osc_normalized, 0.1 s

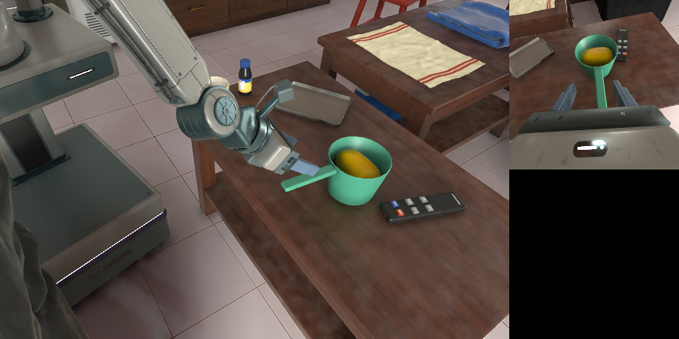R 645 309 622, 26 72 -65, 94 -35 0, 70. Camera 912 -100 1073, -48 51 -72, 71 70 3

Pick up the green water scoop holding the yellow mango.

[0.015, 0.008, -0.004, 0.002, -0.001, 0.007, -0.27]
